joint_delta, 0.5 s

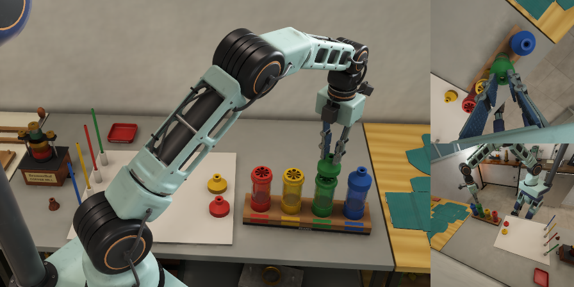R joints 17 46 14 72 -11 64 1, 629 -94 240, 0 0 -100, -5 -100 0, 22. Torso joints 423. Base. Camera -258 -501 1058, 57 52 -64, 65 -76 -3

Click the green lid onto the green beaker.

R497516496514497469504491
